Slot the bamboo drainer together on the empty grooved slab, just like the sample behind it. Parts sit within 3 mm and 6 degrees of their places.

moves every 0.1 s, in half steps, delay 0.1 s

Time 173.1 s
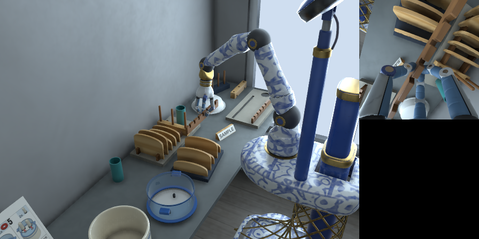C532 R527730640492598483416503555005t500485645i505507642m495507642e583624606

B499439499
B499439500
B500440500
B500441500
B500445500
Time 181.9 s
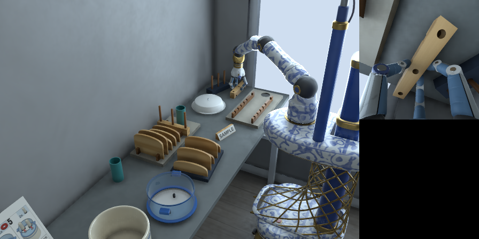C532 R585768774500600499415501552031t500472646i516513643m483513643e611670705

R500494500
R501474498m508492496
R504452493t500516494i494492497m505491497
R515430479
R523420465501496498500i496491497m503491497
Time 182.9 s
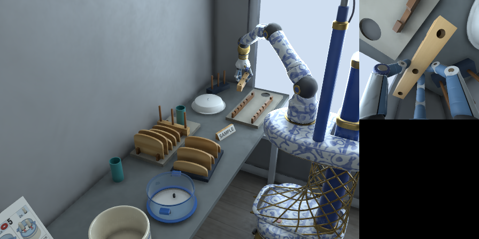C532 R591750764501600501406501533027t500472647i513513643m487513643e616649696

R513492479501462498500
R515492478499462497500
R516494476499464497500
R519496472501464498500
R518496470500464500500
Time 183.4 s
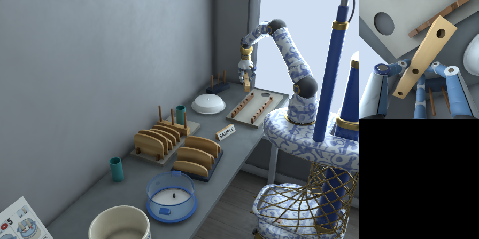C532 R596748758502600502400502500027t500472647i513513643m487513643e620643693

R521496467498464499500
R523498465499462497500
R524498463501462498500
R522498463501464498500
R523498467501464498500
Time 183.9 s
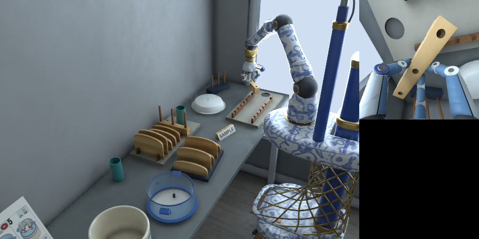C532 R601748748502600502406503466027t500472647i513513643m487513643e626636688

R520500470499464497500
R519500472499464497500
R517500474501462498500
R516498476501462498500
R513498479499464497500
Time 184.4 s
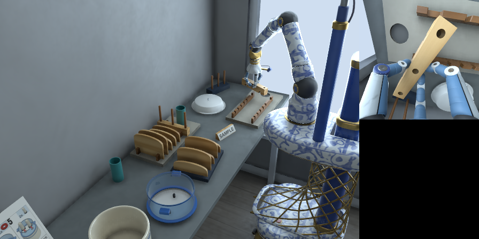C532 R606748741503600503423504436027t500472647i513513643m487513643e631632684

R512500481499464497500
R512500481499464497500
R518500476501468498500t500515494i495491496m505491496
R521504467500476500500
R524508463500486500500
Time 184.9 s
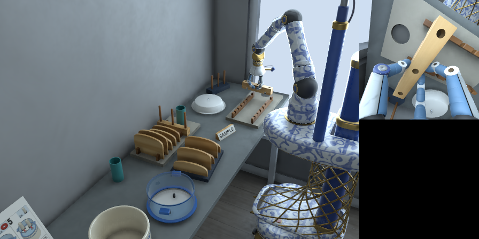C532 R610749735503600504445505417027t500472647i513513643m487513643e635629681

R524512463
R515508478
hold
hold
hold
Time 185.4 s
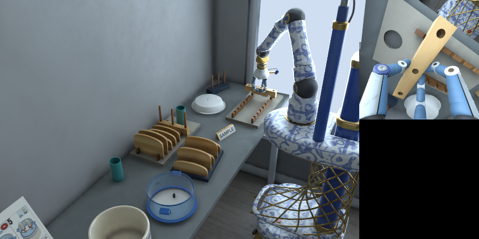C532 R614751730503600504447505415027t500472647i513513643m487513643e636627679

R498512499501502498500
R497526501501504496500
R499532502
R500530500
R503524499
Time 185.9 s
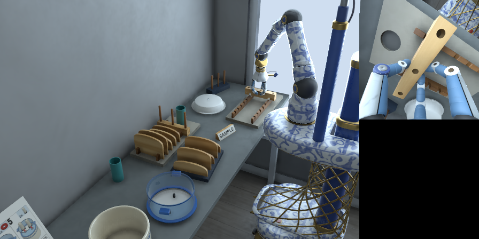C532 R613757730505600504446506416027t500472647i513513643m487513643e633630683

R500518500
R500520500
R500524500
R500516500
Ri496491497m504490497
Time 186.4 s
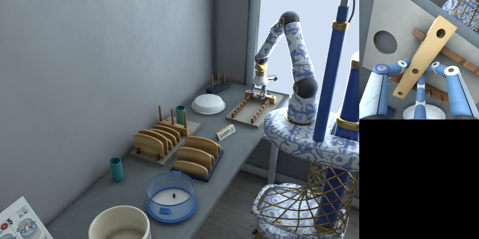C532 R614763730505600504446506416027t500472647i513513643m488513643e632633686

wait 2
Rt500508497i498495498m502495498
R500502500t500501500i499500500m500500499
Rt500499500i501500500m499500500
Rt500499500i502501500m498501500
Rt500498499i503501500m498501500
Rt500498499i503501500m497501500
Rt500492500i512504502m488504502
Ri514504503m485504503
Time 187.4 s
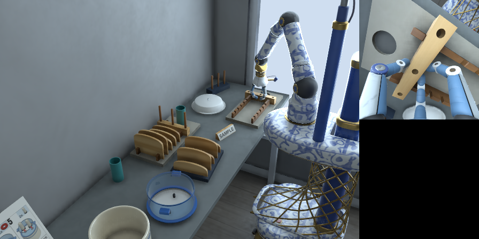C532 R614763730505600504446506416034t500468646i516515643m484515643e632633686

Rt500496500i513503503m487503503
Ri508502502m492502502
Ri505501501m495501501
hold
hold
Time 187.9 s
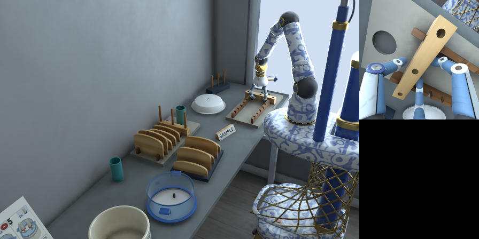C532 R614763730505600504446506416058t500463646i531519646m468519646e632633686

hold
R500476500t500505500i495497500m504497500
R497452497t500510500i491495500m509495500
R489436482t500503499i495497499m505497499
R475436465t500501500i499499500m501500500
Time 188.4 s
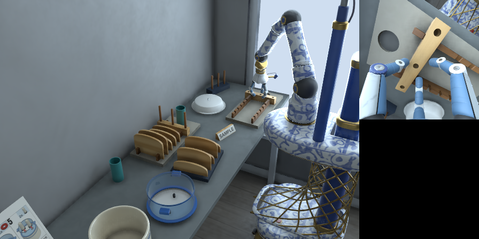C532 R613754729505600505446507416044t500470646i526515646m474515646e633629680

R460454441498498499500t500503500i498498500m503498500
R445474422498496499500t500505500i495497499m505497499
R437486412497496501500t500501500i499499500m500500501
R436490409497496501500t500501500i499499500m501500500
R438492410497496501500t500506498i493496497m507496497
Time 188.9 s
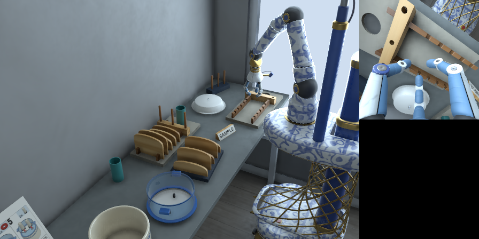C532 R599747709504600504448506415039t500472646i523513646m476514646e630622667

R437492412t500501500i500500501m501499500
R438492410497498501500t500502499i497498499m504498499
R438490410497496501500t500498502i503502502m497502502
R435490411
R437492412496498501500
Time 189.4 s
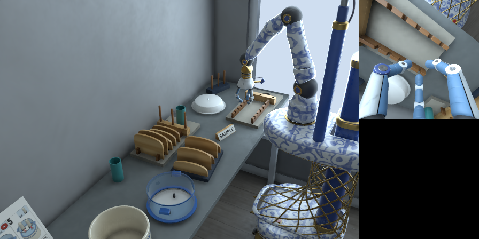C532 R582744686504600504450506413035t500474647i522512646m478513646e625619657

R438492410496496501500
R438492410
R437492412497498501500
R435492411497498503500
R438490410497496501500
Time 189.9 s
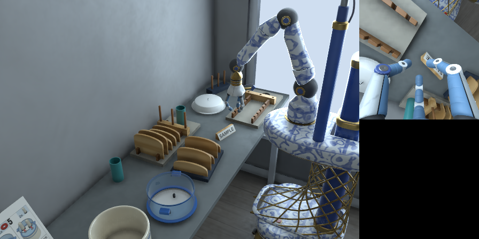C532 R565742662503600503452504412037t500473647i523513647m477514647e618620651

R438490410497496501500
R435492411
R435492411497498501500
R437492412497496501500
R440492410
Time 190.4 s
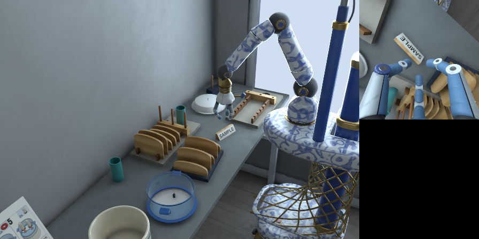C532 R548740638503600502455503411037t500473647i523513647m477514647e607624646

R439490412497496503500
R437490412
R437490412
R438492410497496501500
R440492410
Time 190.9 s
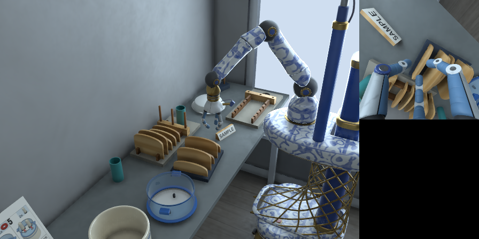C532 R532738615502600501457502410037t500473647i523513647m477514647e594631639

R439492412497496501500
R437492412
R437494412499496504500
R439498412499496504500
R443504420
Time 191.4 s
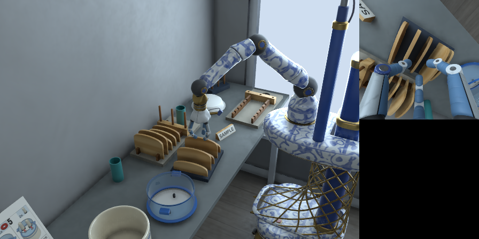C532 R515736591502600500460501408037t500473647i523513647m477514647e581643627

R456514440
R473522460
R487516481
hold
hold
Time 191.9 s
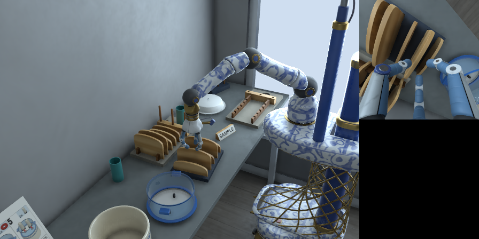C532 R509740581501600500460501408037t500473647i523513647m477514647e575652620

hold
R499518504t500504500i497498500m502498500
R498538506500498500500t500510500i492496500m507496500
R500544506t500513500i489494500m510494500
R501536503i490494500m511494500
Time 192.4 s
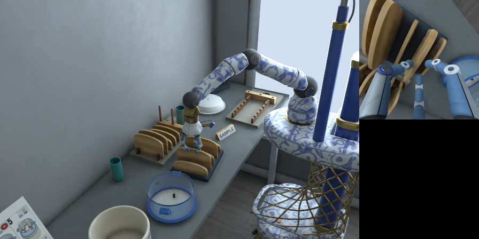C532 R508746582501600500461500408022t500482647i516510647m482510647e574654621

R500520500t500507500i495497500m505497500
R500508500t500503499i498498499m501499499
Rt500513493i488491492m511492493
Rt500520488i478486484m522486485
Rt500520488i479485484m521486485
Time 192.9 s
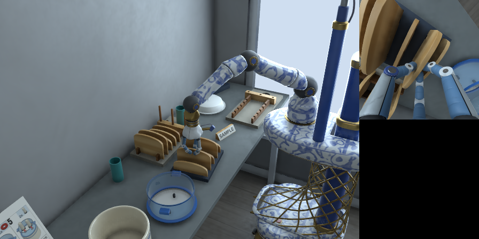C532 R508749582501600500461500408006t500487647i506508644m493508644e573655621

Ri486486488m514487488
Ri487486489m512487489
R500494500499500502500m512487490
R500474500i487485489m512486490
R502448501
R505420504
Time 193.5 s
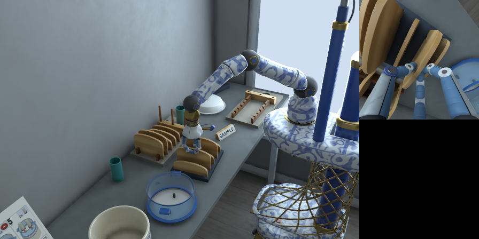C532 R508745582500600500461500408005t500487647i506507644m494507644e575653621

R507402511i488485489m512486489
R513394519
R520394529t500520488i489484489
R534408546t500521488m511485490
R546426562501504498500
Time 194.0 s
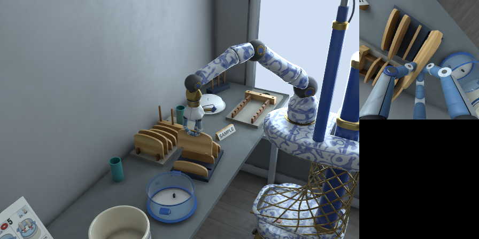C532 R512720587499600500461500408005t500486647i506507644m494507644e584640626

R556460576501506498500i483487486m516488487
R562490584501506498500
R566508590501506498500
R566516590
R566518590501504498500
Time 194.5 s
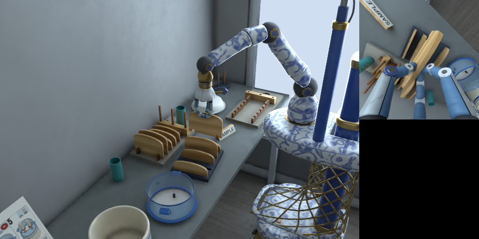C532 R528714608500600499457499410005t500487647i505507644m494507644e602625637

R566518590501504498500
R566518590501504498500
R565518589501504498500
R565518589503506499500
R565518589
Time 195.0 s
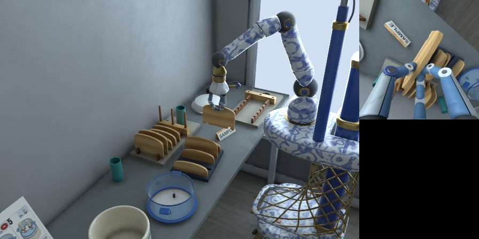C532 R545719632500600499454499411005t500487647i505507644m494507644e618618641

R566518590501504498500
R566518590501504498500
R565518589501504498500
R565518589503506499500
R566518590501506498500
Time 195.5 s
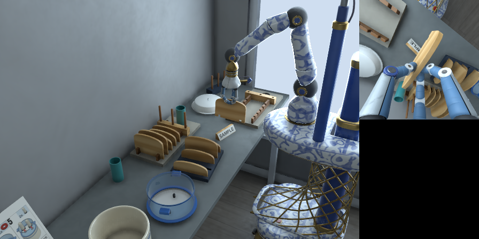C532 R563724655500600499450499413005t500487647i505507644m494507644e628615642

R566518590500506500500
R565520587
R559522579503504499500
R545522564
R532522545i484485486m516487487
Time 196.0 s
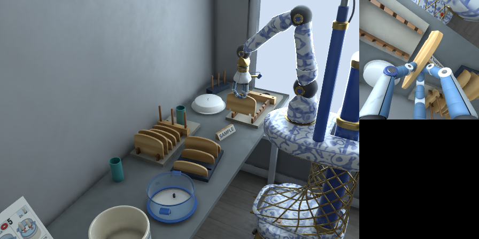C532 R579730677500600499446499416005t500487647i505507644m494507644e632615645

R516512524
R506504506
hold
hold
R497510501506500495500
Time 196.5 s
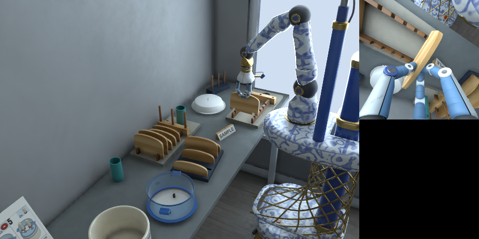C532 R582733681501600499446500416005t500487647i505507644m494507644e631616646

R497524501509498492500
R497532501506498494500
R500530500503500497500
R502524501
R500518500
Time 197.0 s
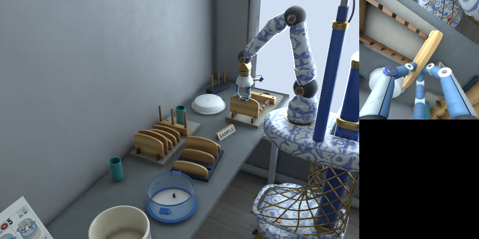C532 R582739682505600504447506416005t500487647i505507644m494507644e626617650

R500520500
R500524500
R500516500
hold
hold
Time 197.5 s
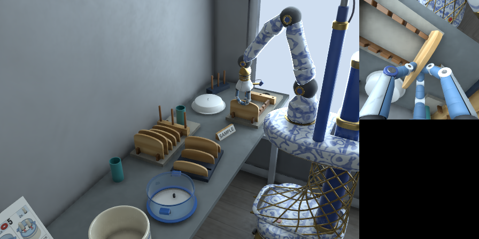C532 R582744682505600504447506416005t500487647i505507644m494507643e623619653

hold
R500502500t500511495i492492494m509493494
Rt500500501i499500500m501500500
Rt500499500i501500500m499500500
Rt500499499i501501500m499501500
Rt500499499i501501500m498501500
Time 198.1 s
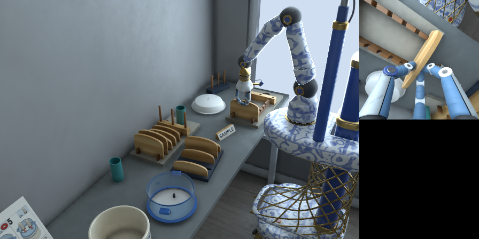C532 R582744682505600504447506416009t500484647i507508644m493508644e623619653

Rt500498500i502501500m498501500
Rt500491499i510504501m491504501
R500496500t500490500i514505502m487505502
R500476500m489504502
R499450497t500497500i507502501m493502501
R496422492
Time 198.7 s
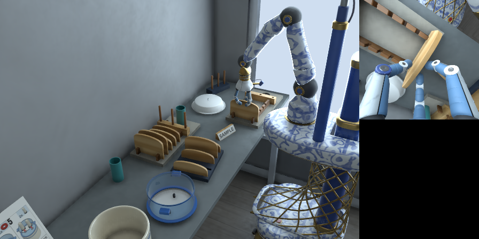C532 R582741682505600504447506416033t500474647i520513646m480513646e626617650

R490406484i502500500m498500500
R478404468
R467416452
R453444435498498499500
R441474419497494501500
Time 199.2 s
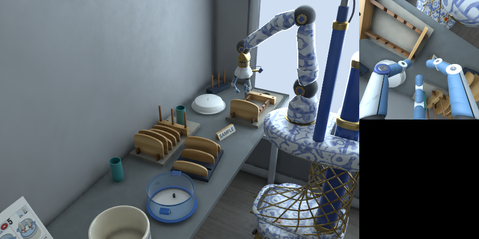C532 R577719674504600504447506416036t500474647i522513646m478513646e635614639

R437504412497494501500
R439520412497496501500
R437526412497496501500
R437528412497496501500
R439528412497496503500
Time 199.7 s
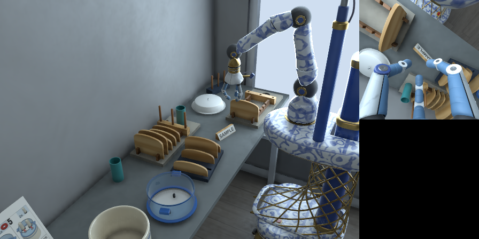C532 R560721651504600504451505413036t500474647i522513646m478513646e625616641

R439528412495496503500
R437528412
R437528413497496501500
R439526414
R439526412497496503500
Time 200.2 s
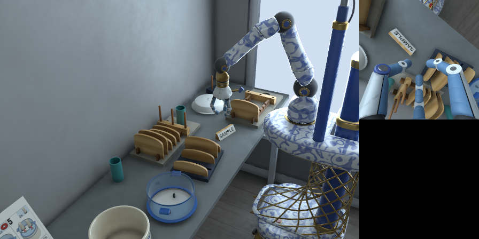C532 R544728628503600502454504411036t500474647i522513646m478513646e607623641

R439528412497496503500
R439528412497496503500
R439526414499496504500
R439526414499496504500
R439526414497496501500
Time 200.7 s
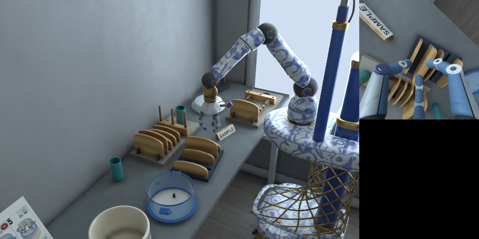C532 R528735605502600501457502410036t500474647i523513646m478513646e589634633

R439528414497496501500
R439528414499496504500
R439530414499494504500
R441532419497496503500
R445538427497498503500
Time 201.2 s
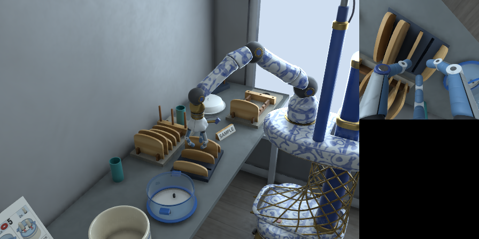C532 R512743582502600501461501408036t500474647i523513646m478513646e575653619

R458538445
R473536466
R488522486
hold
hold
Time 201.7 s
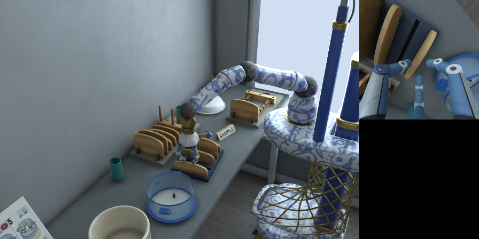C532 R504751571501600500461500408036t500474647i523513646m478513646e570665612

R497498501
hold
hold
R500518500502500501500t500503500i498499500m501499500
R500536500503500499500t500509500i493496500m506496500
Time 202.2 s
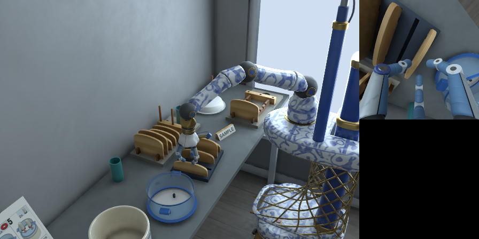C532 R504751571500600500461500408036t500474647i522513646m478513646e570665612

R500544500t500512500i490494500m509495500
R500536500t500512500i490494500m509495500
R500520500t500506500i496497500m508495500
Rt500500499i500499500m504498501
Rt500503498i499498499m500499499
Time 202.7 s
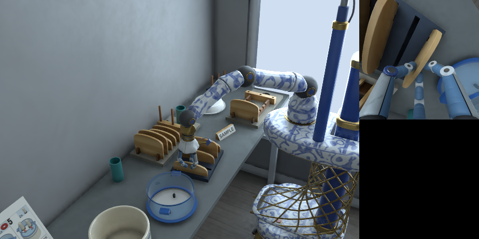C532 R504759571501600501461501408014t500485648i513508647m487508647e568670611

Rt500515493i484490491m513491491
Rt500525486i473484480m525484480
R502496501t500530481i470480474m529481475
R502474501i478482479m522482480
R501448503t500526483i480482482m520483482
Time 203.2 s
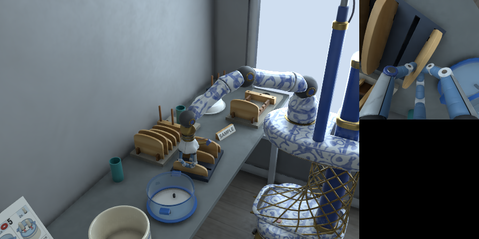C532 R504759571501600501461501408004t500487646i505507643m494507643e569669611

R503420505t500525485i482482484m518483484
R507402511i483482484m517483485
R514392517t500524485i484482485m516483485
R519392527t500524486i485482486m515483486
R529400540
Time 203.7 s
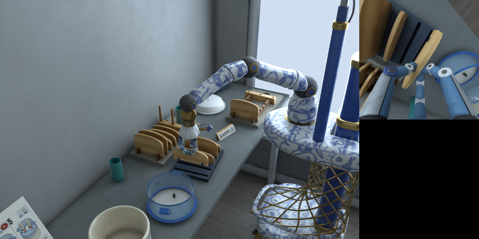C532 R506736574500600500461500408004t500487646i505507644m494507643e575654615

R539414556i486482487m514483487
R551440572501502498500
R559464585501504498500t500524486i487482488m513483488
R563482593501506498500
R565492593t500523486i489483488m511483489
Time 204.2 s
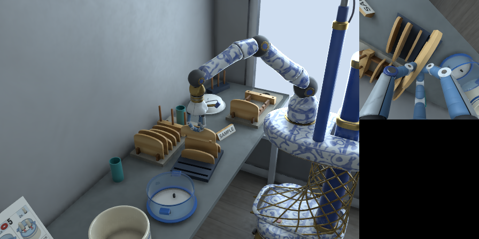C532 R518719592500600500459500409004t500486647i505506644m494506643e590634629

R565498593501504498500i490483489
R565498593501504498500t500523487i491483490m509484491
R565498593
R565498595501504498500i492483491m508484491
R565498593
